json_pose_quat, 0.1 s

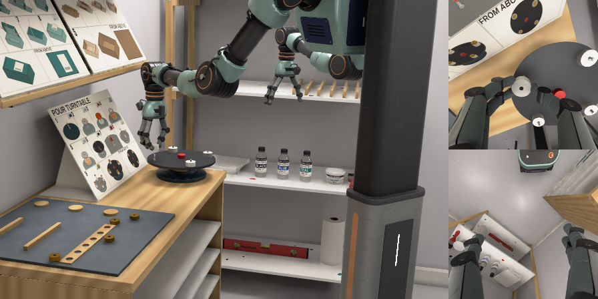R 595 -182 226, 0 0 -100, 0 100 0, 126, tips 0 -75 146, 12 74 147, -12 74 147. L 564 364 118, 0 0 -100, 26 -97 0, 22, tips 0 19 145, 12 -21 146, -12 -21 147. Base. Camera -1183 1177 595, 82 -51 -25, -52 -85 3
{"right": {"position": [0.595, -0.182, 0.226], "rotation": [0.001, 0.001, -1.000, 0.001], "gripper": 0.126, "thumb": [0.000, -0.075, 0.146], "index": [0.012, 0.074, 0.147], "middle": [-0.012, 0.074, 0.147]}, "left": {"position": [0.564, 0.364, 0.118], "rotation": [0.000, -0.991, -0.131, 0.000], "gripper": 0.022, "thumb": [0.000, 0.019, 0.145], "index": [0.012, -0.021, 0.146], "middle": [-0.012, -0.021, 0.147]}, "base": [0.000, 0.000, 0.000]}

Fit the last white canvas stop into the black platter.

{"right": {"position": [0.595, -0.181, 0.227]}, "left": {"position": [0.567, 0.360, 0.117], "rotation": [0.000, -0.991, -0.131, -0.003], "gripper": 0.008, "thumb": [0.000, 0.002, 0.138], "index": [0.012, -0.005, 0.140], "middle": [-0.012, -0.007, 0.142]}}
